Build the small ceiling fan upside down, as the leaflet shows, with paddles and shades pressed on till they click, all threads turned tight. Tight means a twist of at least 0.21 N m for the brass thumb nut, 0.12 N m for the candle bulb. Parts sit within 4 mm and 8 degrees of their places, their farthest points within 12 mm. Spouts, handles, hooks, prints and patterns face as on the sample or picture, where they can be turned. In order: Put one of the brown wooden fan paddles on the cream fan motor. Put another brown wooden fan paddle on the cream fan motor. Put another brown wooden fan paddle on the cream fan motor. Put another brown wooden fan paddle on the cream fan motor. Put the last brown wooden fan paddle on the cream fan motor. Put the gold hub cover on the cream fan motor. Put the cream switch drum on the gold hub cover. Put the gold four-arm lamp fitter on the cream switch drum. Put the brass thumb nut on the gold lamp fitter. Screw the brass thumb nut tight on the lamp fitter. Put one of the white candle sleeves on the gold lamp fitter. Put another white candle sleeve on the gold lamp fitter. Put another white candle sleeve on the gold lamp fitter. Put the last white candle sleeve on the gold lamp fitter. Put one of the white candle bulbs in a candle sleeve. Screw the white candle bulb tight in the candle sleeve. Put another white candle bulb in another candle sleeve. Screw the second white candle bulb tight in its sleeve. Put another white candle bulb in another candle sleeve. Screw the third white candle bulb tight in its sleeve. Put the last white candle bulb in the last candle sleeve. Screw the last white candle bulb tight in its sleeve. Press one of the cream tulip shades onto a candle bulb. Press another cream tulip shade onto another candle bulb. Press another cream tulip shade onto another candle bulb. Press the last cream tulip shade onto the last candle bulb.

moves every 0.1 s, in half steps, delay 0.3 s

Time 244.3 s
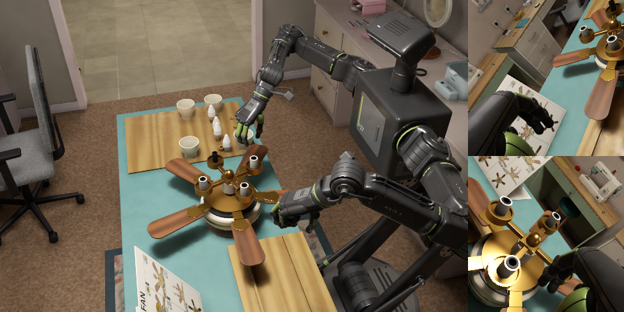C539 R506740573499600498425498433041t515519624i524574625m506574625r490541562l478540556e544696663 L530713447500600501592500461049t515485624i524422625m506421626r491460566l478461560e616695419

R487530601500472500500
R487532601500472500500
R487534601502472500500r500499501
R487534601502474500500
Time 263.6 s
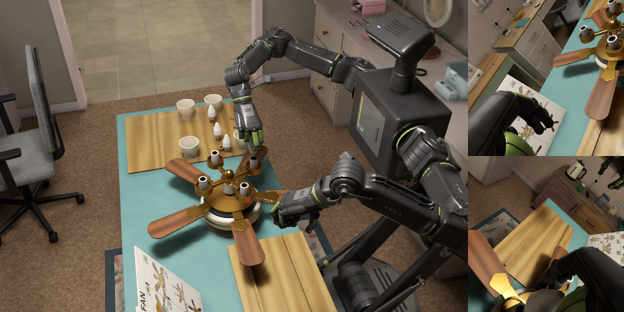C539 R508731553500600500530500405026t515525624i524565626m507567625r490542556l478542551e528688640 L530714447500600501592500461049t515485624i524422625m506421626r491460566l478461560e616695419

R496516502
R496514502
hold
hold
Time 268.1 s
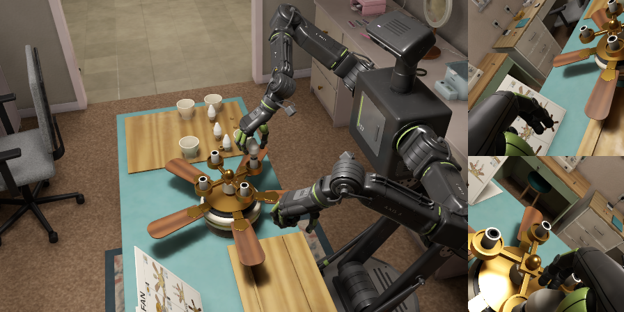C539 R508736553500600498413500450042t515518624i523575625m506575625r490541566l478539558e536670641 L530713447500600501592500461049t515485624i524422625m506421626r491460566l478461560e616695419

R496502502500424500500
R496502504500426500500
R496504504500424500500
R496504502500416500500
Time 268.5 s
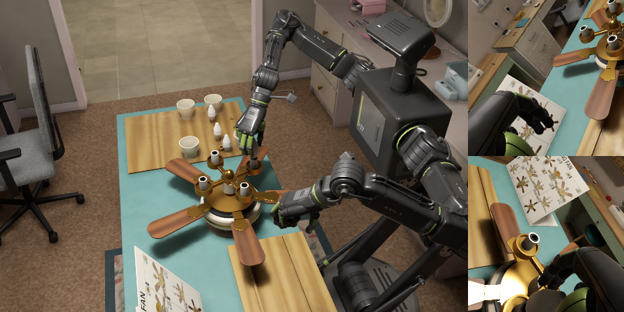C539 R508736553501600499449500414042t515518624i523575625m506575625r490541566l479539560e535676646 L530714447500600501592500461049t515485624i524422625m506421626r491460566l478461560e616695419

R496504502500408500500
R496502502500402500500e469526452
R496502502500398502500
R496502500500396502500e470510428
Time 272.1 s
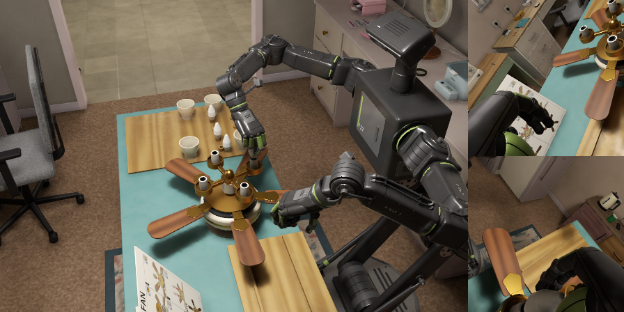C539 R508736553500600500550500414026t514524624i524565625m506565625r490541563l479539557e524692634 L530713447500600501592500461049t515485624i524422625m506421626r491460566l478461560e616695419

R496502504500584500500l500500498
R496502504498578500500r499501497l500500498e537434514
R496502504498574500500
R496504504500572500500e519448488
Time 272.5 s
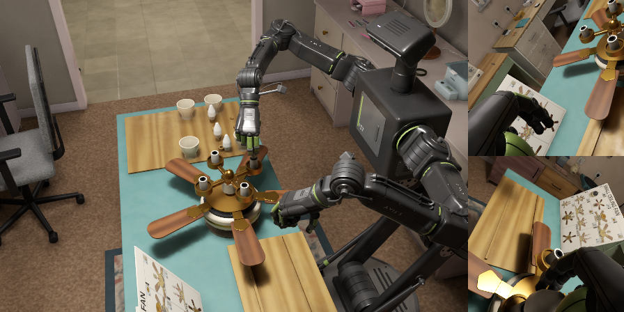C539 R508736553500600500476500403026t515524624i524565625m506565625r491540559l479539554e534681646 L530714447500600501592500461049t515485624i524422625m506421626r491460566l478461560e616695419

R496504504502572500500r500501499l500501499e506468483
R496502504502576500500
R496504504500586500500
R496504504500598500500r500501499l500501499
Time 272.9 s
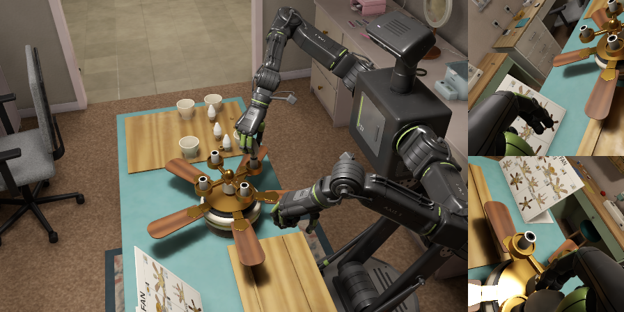C539 R508736553500600499429500430026t514524624i524565625m506565625r490541557l479540552e536671643 L530714447500600501592500461049t515485624i524422625m506421626r491460566l478461560e616695419

R498502504502602500500e492450407
R498502504502602500500
R498504504502602500500e500464397
R498504504502604500500
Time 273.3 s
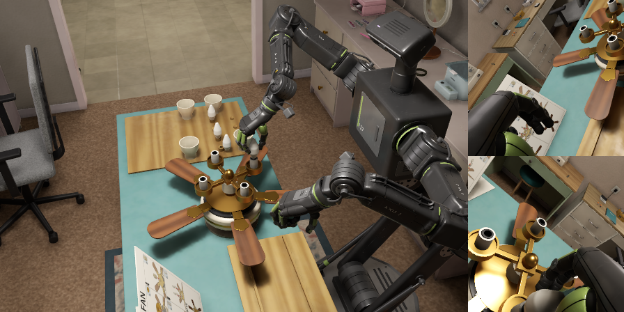C539 R508736553500600499400500491026t515524624i524565625m506565625r490542556l478541551e533664628 L530714447500600501592500461049t515485624i524422625m506421626r491460566l478461560e616695419

R498502504500602500500
R498502502500602500500e501496424
R498504502500602500500
R498504502502594500500
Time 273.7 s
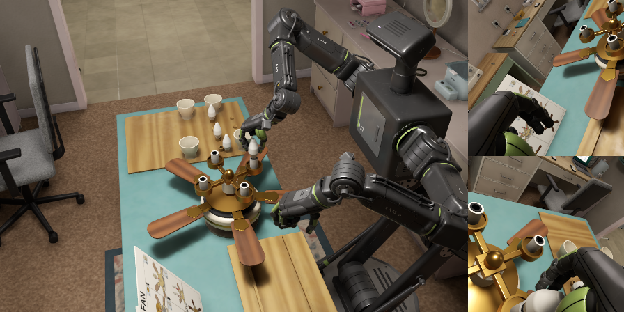C539 R507736553499600500417500556026t515524624i524565625m506565625r490542556l478541551e532660612 L530714447500600501592500461049t515485624i524422625m506421626r491460566l478461560e616695419

R498502502502558500500
R498502502500520500500
hold
hold
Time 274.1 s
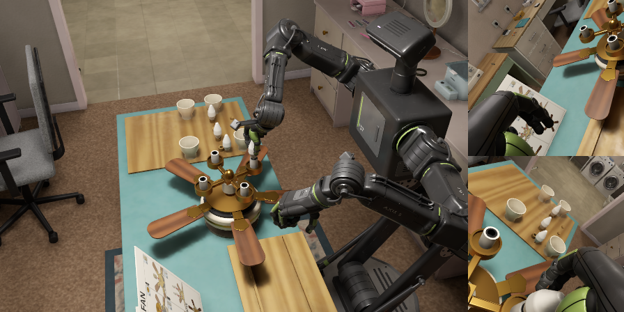C539 R508736554499600501473499596026t515524624i524564625m506565625r490542556l478541551e530663597 L530714447500600501592500461049t515485624i524422625m506421626r491460566l478461560e616695419

R496502500500496500500t500511498i499495499m500494498
R496502500500492500500t499500500i500501500m500500501
R498502500500486500500t500498500i500502500m500502500
R496504502500476500500t500496500i500504500m500504500
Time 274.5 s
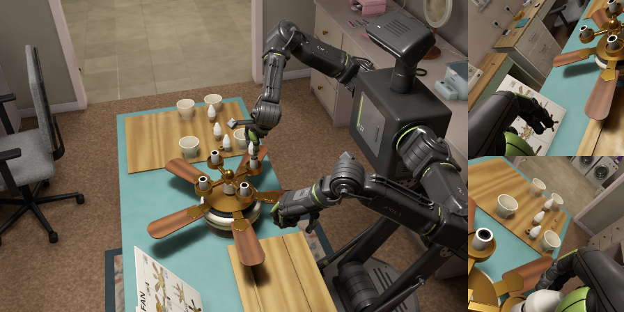C539 R508736554499600500476500597026t515524624i524564625m506565625r490542556l478541551e530664596 L530714447500600501592500461049t515485624i524422625m506421626r491460566l478461560e616695419

R494504501500446500500t500494500i500508500m500510499r500499502l500499501e513476530
R494502499500414498500r500497503l501498505
R496502500500398498500t500499500m500505500r500499506
R498502502498396500500r500499504e513486584
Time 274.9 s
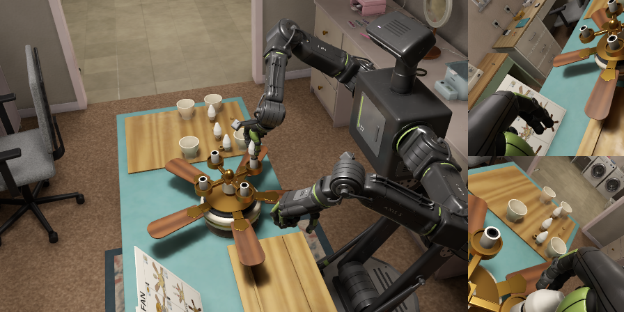C539 R507736554499600500454499589036t515519624i524570625m506570626r490542557l478541551e531662599 L530714447500600501592500461049t515485624i524422625m506421626r491460566l478461560e616695419

R498504502498398500500l500500502
R496502500500396500500t500501500r500500502l500500502e515506600
R496504500500396500500r500500502
R498502500500398500500r500500502l500500502e520528607
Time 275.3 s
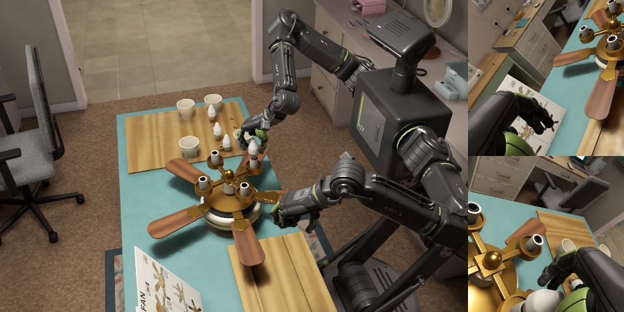C539 R508736554499600500405499532042t515518624i524574625m506575626r490540562l479539556e532661616 L530713447500600501592500461049t515485624i524422625m506421626r491460566l478461560e616695419

R498504500498404498500r500500502
R496504500500406498500r500500502l500500502e521534581
R496502502500414500500
R496502502498422500500
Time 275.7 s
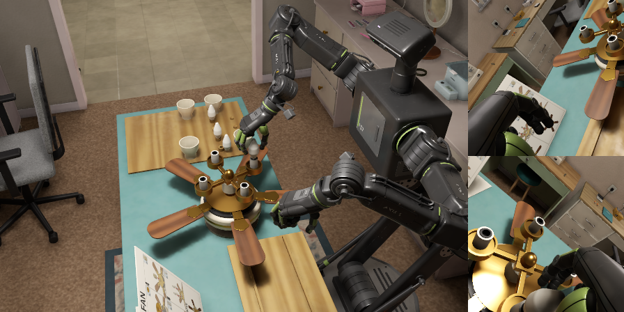C539 R508736553499600500406499465041t515519624i524574625m506575626r490540564l478539558e534666632 L530714447500600501592500461049t515485624i524422625m506421626r491460566l478461560e616695419

R496502500498426498500
R496504502500426500500
R496504502500424500500
R496504504500422500500
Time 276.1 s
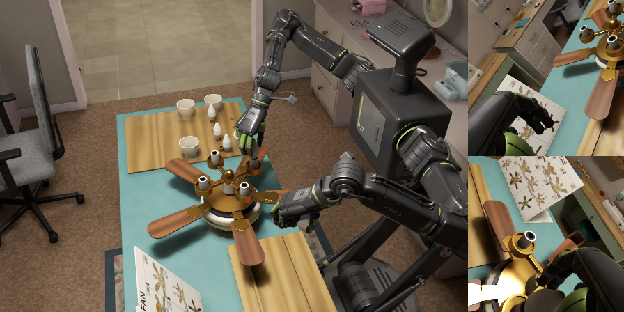C539 R508736553500600499450499413041t515519624i524574625m506575626r490540566l478539560e536677646 L530714447500600501592500461049t515485624i524422625m506421626r491460566l478461560e616695419

R496502502500414500500
R496502502500408500500
R496504500500402500500e467524450
R496504500500398500500
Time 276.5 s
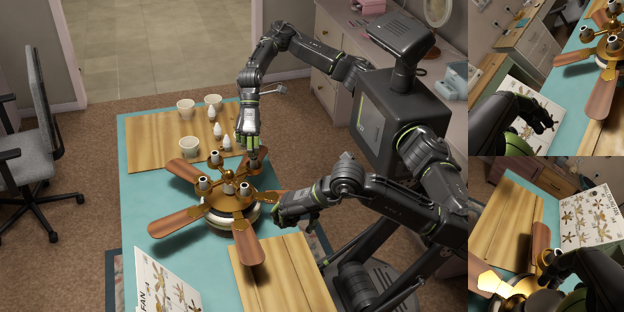C539 R508736553500600500498500400041t515519624i524574625m506575626r490540566l478539560e532685646 L530714447500600501592500461049t515485624i524422625m506421626r491460566l478461560e616695419

R498502500500396500500
R498504502500394500500e473504418
R496504504500396502500
R496504504502400502500
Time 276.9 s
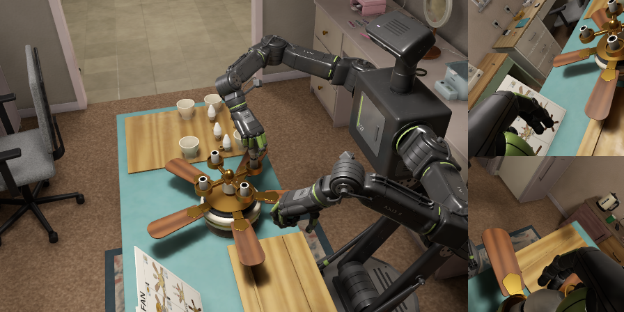C539 R508736553500600500573499432041t515519624i524574625m506575626r490540566l478539560e522694630 L530714447500600501592500461049t515485624i524422625m506421626r491460566l478461560e616695419

R496504502502434500500e495494455
hold
R494502503
hold
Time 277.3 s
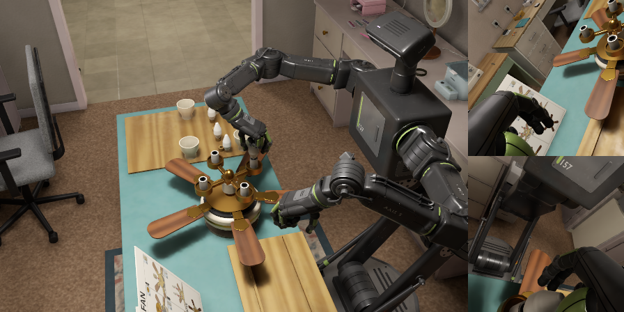C539 R508736553501600499600499492041t515519624i524574625m506575626r490540566l478539560e519695613 L530714447500600501592500461049t515485624i524422625m506421626r491460566l478461560e616695419

hold
hold
R494504499502502502500t500505500i500495500m500494500
R494502499502506502500
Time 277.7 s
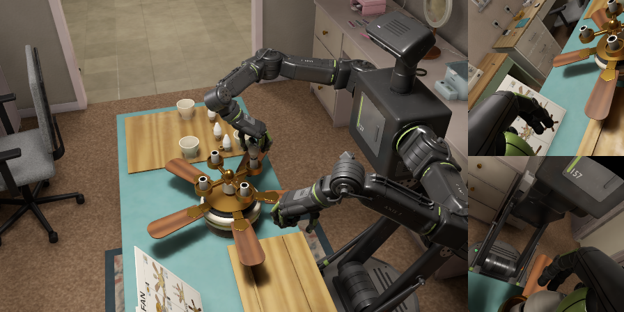C539 R508736554500600500600500493041t515519624i524574625m506575626r490540566l478539560e519695612 L530713447500600501592500461049t515485624i524422625m506421626r491460566l478461560e616695419

R496502500500506500500t500505500i500495500m500494500
R496502502500504500500t500505500i500495500m500494500
Rt500499500i500495500m500494500
R496504502500502500500t500499500i500495500m500494500
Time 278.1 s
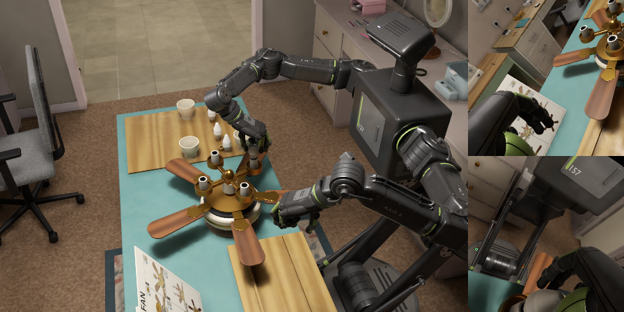C539 R508736553499600501600501490032t515522625i524569625m506569626r490540566l478539560e519694612 L530714447500600501592500461049t515485624i524422625m506421626r491460566l478461560e616695419

R496504502500504500500t500503499i500499500m500498499
R494504501500506500500t501513498i499497499m500496498r500500499l501500499
R492504501498514500500t502521495i499494498m500493496r500500497l501500497
R494504499498528500500t503524493i498491497m499489495
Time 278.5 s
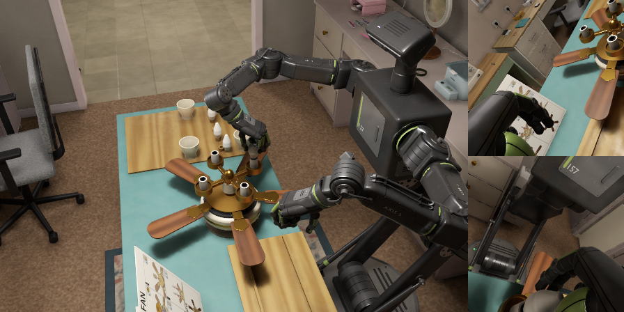C539 R508736553499600501599501489029t515521625i524565626m506565626r490540566l478539560e519694613 L531714447500600501592500461049t515485624i524422625m506421626r491460566l478461560e616695419

R496504500500558500500t502519495i499491497m499490496r500500497l501500497e513488564
R496504500500586500500t502515496i499493498m500491497r500500497l501501497
R496502500500600500500m500492497
R494502501498602500500t501517496i498492498m500491497r500500497l500500498e537482601
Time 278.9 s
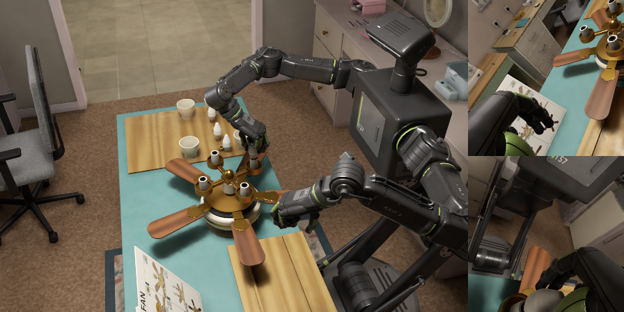C539 R508736553499600501596501472026t515525624i524566625m506566625r490540563l479539557e519695616 L530714447500600501592500461049t515485624i524422625m506421626r491460566l478461560e616695419

R494504501498604500500t502520495i498491498m499490497l500500498
R494504501498602500500t502522494i498490497m500489496r500501497l500500498
R494504499498594500500l500501498e545456563
R494504499500588500500e543436543
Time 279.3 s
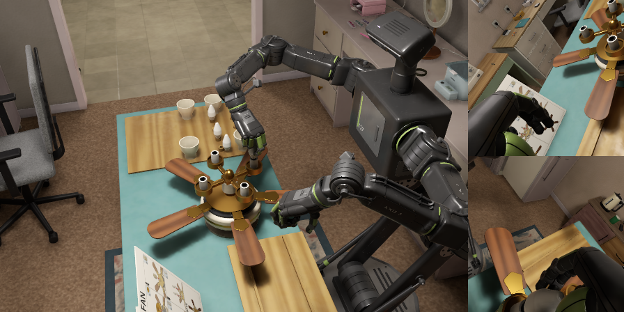C539 R508736553500600501543501410026t515525624i524566625m506566626r491540559l479540554e526691638 L530713447500600501592500461049t515485624i524422625m506421626r491460566l478461560e616695419

R494502501500584500500t501519494i499491497m499490496r499501499l500501499
R494502501498578500500t501517496i499492498m499491497l500501499e537432514
R494502501498574500500t502520494i499490497m499489496r499501499
R496504502500574498500t501516496i499493498m500492497r500501499l500501499e519450490
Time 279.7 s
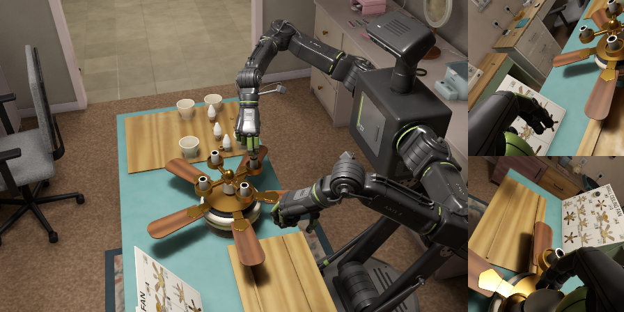C539 R508736553500600501477501403026t515525624i524566625m507566626r490541557l479541552e534681646 L531713447500600501592500461049t515485624i524422625m506421626r491460566l478461560e616695419

R494504501500574498500t501515496r500502499e506472485
R494502501500576500500
R494502501500586500500t502517496i498492498m500491497
R494504501500596500500t502515496i498493498m500492497
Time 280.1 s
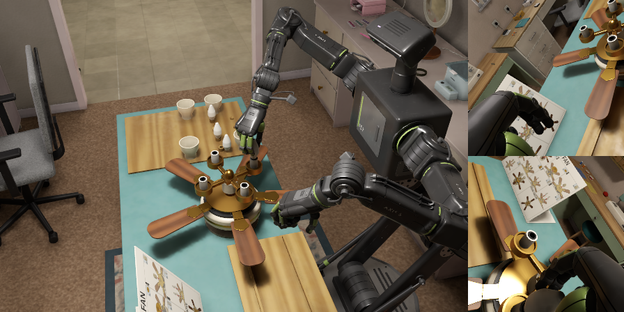C539 R508736553501600500435500424026t514525624i524566625m506566626r490542556l478542551e536672644 L530714447500600501592500461049t515485624i524422625m506421626r491460566l478461560e616695419

R496504502500600500500t502518496i498492498m499491497e494452415
R496502502500602500500t502520495i499491498m499490497
R496504502500602500500t502522494i499490497m499489496e497464401
R496504504500602500500
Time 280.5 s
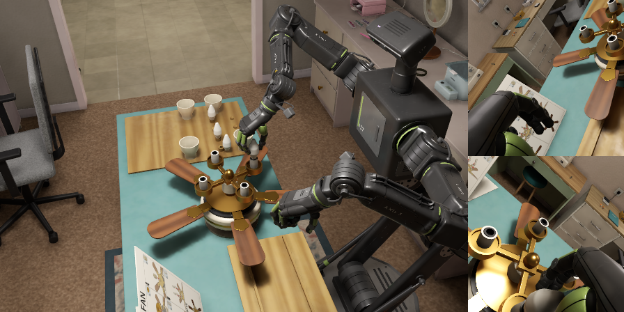C539 R508736553500600499402500479026t515524624i524566625m507566625r490543556l478542550e534666633 L531714447500600501592500461049t515485624i524422625m506421626r491460566l478461560e616695419

R496504504500602500500e500486411
R496504502500604500500m500490496
R496504502500604498500
R496504502500598498500e500506446
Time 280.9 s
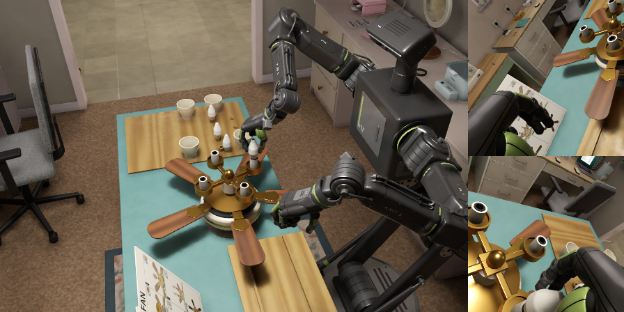C539 R507736553499600499420500561026t514524624i524565625m506565626r490543556l478542550e532660608 L530714447500600501592500461049t515485624i524422625m506421626r491460566l478461560e616695419

R498502502500564500500
R498502502500526500500
Rt503520495i498492498m500491496
Rt503516496i499494498m500493497
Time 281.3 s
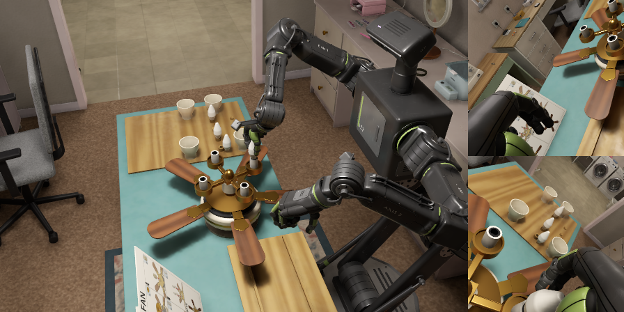C539 R508736553499600500474500597026t514525624i524565625m506566626r490543556l478542550e531663596 L530714447500600501592500461049t515485624i524422625m506421626r491460566l478461560e616695419

Rt502514497i499495499m500494498
R496504502498496500500t500505499i500498499m500497499
R496504502498492500500t499499500i500501500m500501500
R496502502500488498500t499497500i500503500m500503500
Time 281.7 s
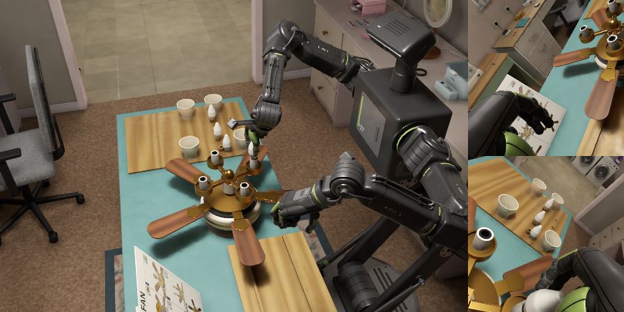C539 R508736553499600500476500597026t515524624i524565625m506566626r490543556l478542550e530663595 L530714447500600501592500461049t515485624i524422625m506421626r491460566l478461560e616695419

R496502500500480498500t499496500i500504500m500505500
R494504499500448500500t500494500i500507500m500509500r500499502l500499501
R496504500500414500500t501497500i500506500m500506500r500498506l501498505
R496502502500400500500t501499500r500498504l500498504e514476570
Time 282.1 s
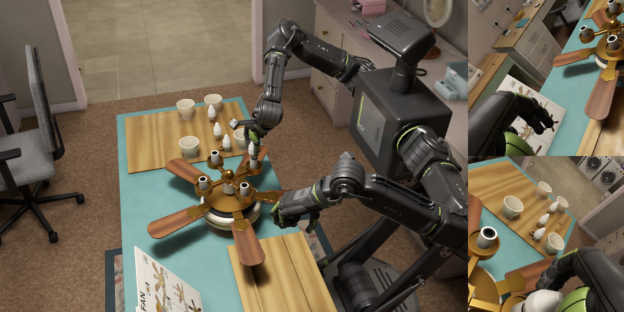C539 R508736554499600499467500594033t514521625i524568625m506569626r490543556l478542550e531663597 L530714447500600501592500461049t515485624i524422625m506421626r491460566l478461560e616695419

R496502502498396500500r500498506l501498506
R496504500498396500500t500501500r500499505
R496502500500396500500l501500504e515506598
R498502500500396500500r500500502l500500502
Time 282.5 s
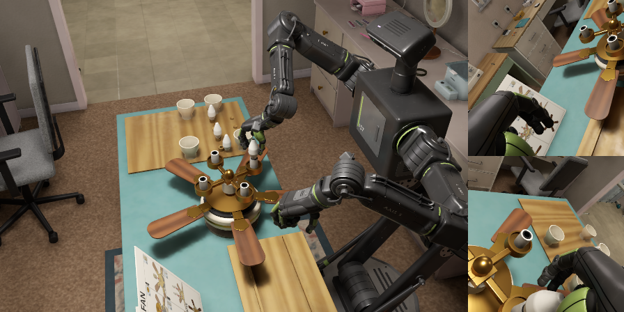C539 R507737553500600499413500550042t515518625i524574625m506575626r490541561l478539555e532661611 L531714447500600501592500461049t515485624i524422625m506421626r491460566l478461560e616695419

R498502500500396500500r500500501
R498504500500402498500r500500501e520534593
R496504500500408498500
R496504500498416500500
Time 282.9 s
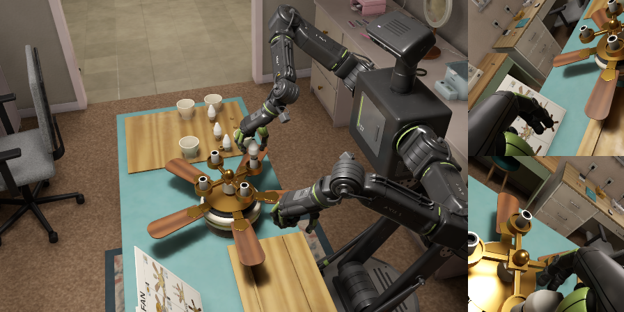C539 R508736553500600500403500474041t515519625i524574625m506575626r490540565l479539559e534666633 L530714447500600501592500461049t515485624i524422625m506421626r491460566l478461560e616695419

R496502500498422500500
R496502502500426498500
R496502502500428500500
R496504502500426500500
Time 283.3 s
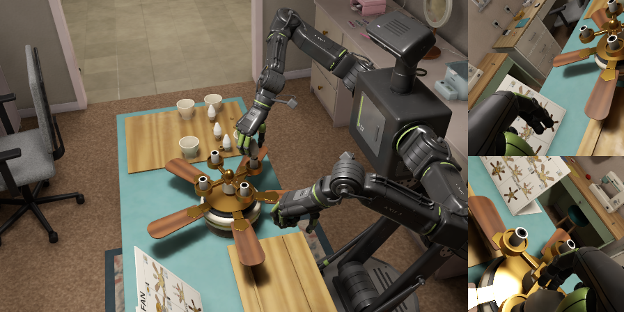C539 R508737553500600500438500421041t515519625i524574625m506575626r490540566l478539559e535675645 L530714447500600501592500461049t515485624i524422625m506421626r491460566l478461560e616695419

R496504502500424500500
R496504502500416500500
R496504502500408500500
R496502502500402500500e469524452
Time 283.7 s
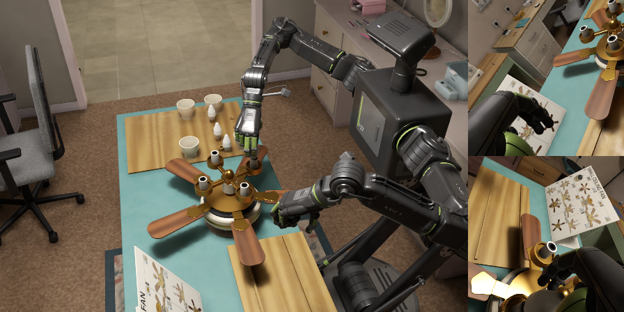C539 R508736553500600500481500402041t515519625i524574625m506575626r490540566l478539559e533682646 L530714447500600501592500461049t515485624i524422625m506421626r491460566l478461560e616695419

R498502500500398500500
R498502500500394500500
R496504502500394500500e475506423
R496504502500394500500
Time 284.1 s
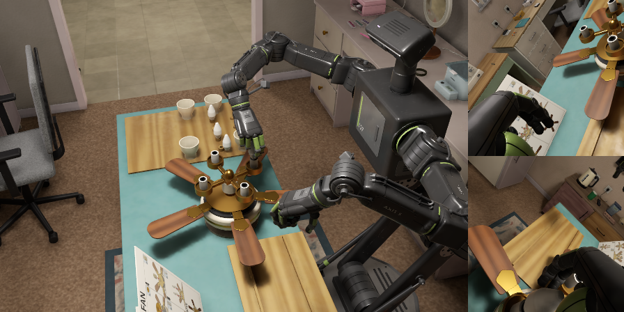C539 R508736553500600501557500418041t515519625i524574625m506575626r490540566l478539559e524693634 L530714447500600501592500461049t515485624i524422625m506421626r491460566l478461560e616695419

R496504502502396502500e487494422
R496504502502422502500
R496502504502464500500
R494504503
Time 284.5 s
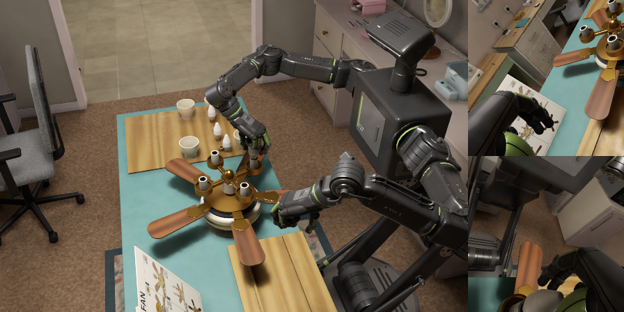C539 R508736553500600500598500483041t515519625i524574625m506575626r490540566l478539559e519695615 L530714447500600501592500461049t515485624i524422625m506421626r491460566l478461560e616695419

R494504503
hold
hold
R496502500500504500500t500506500i500495500m500494500
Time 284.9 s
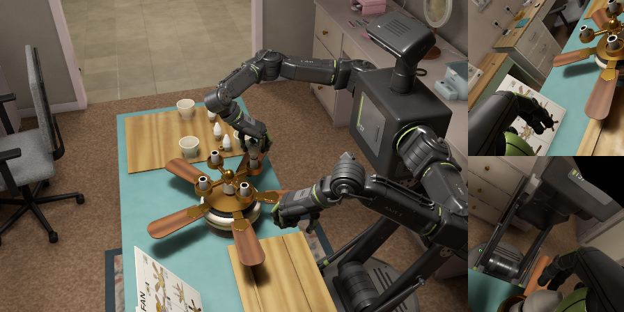C539 R508736553500600500600500498041t515519625i524574625m506575626r490540566l478539559e519695611 L531714447500600501592500461049t515485624i524422625m506421626r491460566l478461560e616695419

R496502500500508500500
R496502502500508500500t500505500m500494500
R496504502t500500499i500496500m500494499
R496504502500502500500i500496500m500494499
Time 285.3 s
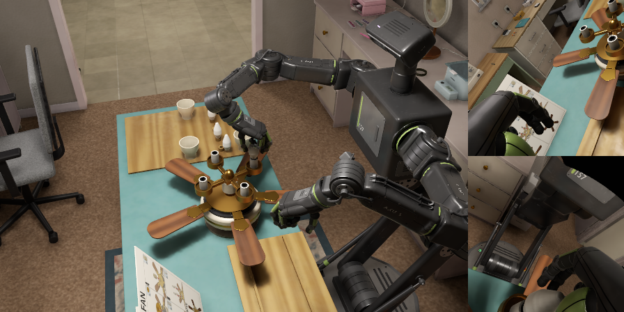C539 R508736553499600501600501495033t515522625i524571625m506570626r490540566l478539559e519695611 L530714447500600501592500461049t515485624i524422625m506421626r491460566l478461560e616695419

R496504500500502500500t501500500i500496500m500495500
R494502501500504500500t501500500i500496500m501500500
R494502501500506500500i500495500
R494504501500514500500t501505500i499499500m500497499
